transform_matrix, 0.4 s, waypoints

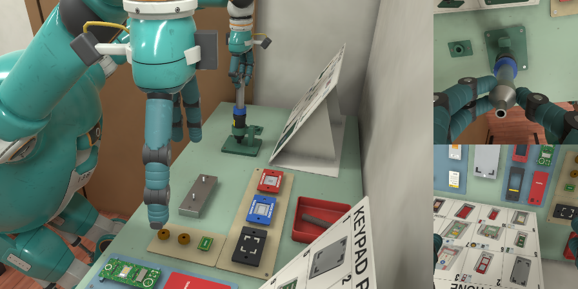R 490 -490 357, 0 0 -100, 0 100 0, 126, tips 0 -75 146, 12 74 147, -12 74 147. L 541 170 214, 1 4 -100, -39 -92 -4, 17, tips 0 17 144, 12 -17 146, -12 -18 146. Base. Camera 563 -793 552, -8 87 -49, 100 9 -1
right matrix: -1.000 0.000 0.001 0.490 0.000 1.000 0.000 -0.490 -0.001 0.000 -1.000 0.357; gripper: 0.126; thumb: 0.000 -0.075 0.146; index: 0.012 0.074 0.147; middle: -0.012 0.074 0.147
left matrix: 0.921 -0.389 0.006 0.541 -0.389 -0.920 0.041 0.170 -0.010 -0.040 -0.999 0.214; gripper: 0.017; thumb: 0.000 0.017 0.144; index: 0.012 -0.017 0.146; middle: -0.012 -0.018 0.146
base: 0.000 0.000 0.000

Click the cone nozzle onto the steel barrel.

right matrix: -1.000 0.000 0.000 0.491 0.000 1.000 0.000 -0.490 0.000 0.000 -1.000 0.357
left matrix: 0.921 -0.389 0.003 0.542 -0.388 -0.921 0.041 0.170 -0.013 -0.039 -0.999 0.216; gripper: 0.002; thumb: 0.000 -0.009 0.132; index: 0.012 0.005 0.137; middle: -0.012 0.004 0.136
